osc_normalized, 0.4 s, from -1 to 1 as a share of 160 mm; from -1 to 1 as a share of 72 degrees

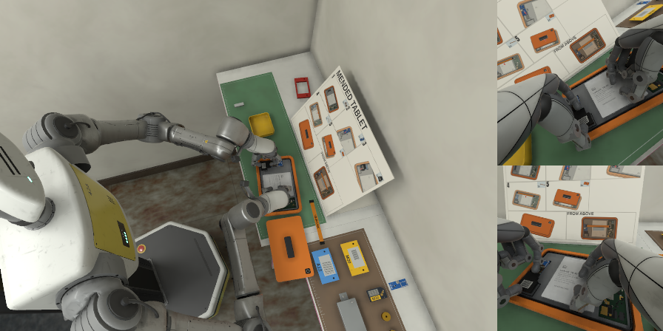R 590 -35 9, 23 53 -81, 92 -40 0, 7, tips 17 34 120, 19 67 122, 7 47 79, -11 43 70. L 604 59 19, -7 -12 -99, -92 39 2, 16, tips 16 -28 123, 18 -73 124, 7 -48 68, -11 -47 60. Base. Camera 373 -367 1075, 15 39 -91, 88 -47 -6

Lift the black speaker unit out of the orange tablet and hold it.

[0.085, 0.082, 0.227, -0.099, 0.032, -0.001, 0.74, -0.003, -0.017, 0.002, 0.001, 0.025, -0.002, 0.000, 0.000, 0.000, 0.000, 0.000, 0.006, 0.071, 0.362, 0.170, -0.049, 0.013, 0.049, 0.97, -0.013, 0.093, 0.054, -0.020, -0.082, 0.066, 0.000, -0.007, -0.006, 0.000, 0.001, -0.006, 0.000, 0.000, 0.000]
